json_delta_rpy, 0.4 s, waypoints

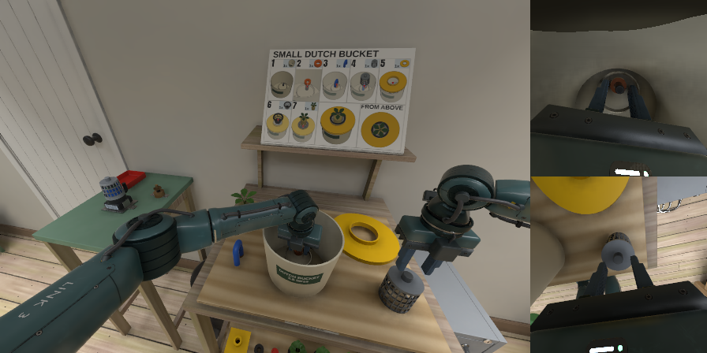R 361 -351 144, 0 0 -100, -25 -97 0, 42. L 505 -135 43, 23 -11 -97, -42 -91 0, 35. Base. Camera 119 -6 529, 86 -6 -51, -7 -100 0

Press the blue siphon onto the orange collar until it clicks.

{"right": {"position": {"x": -0.1, "y": 0.0, "z": 0.1}}, "left": {"position": {"x": -11.6, "y": 28.4, "z": 118.2}, "rotation": {"roll": 0.0, "pitch": 0.3, "yaw": 1.5}}, "base": {"forward": -0.1, "left": 0.0, "turn_left": 0.0}}
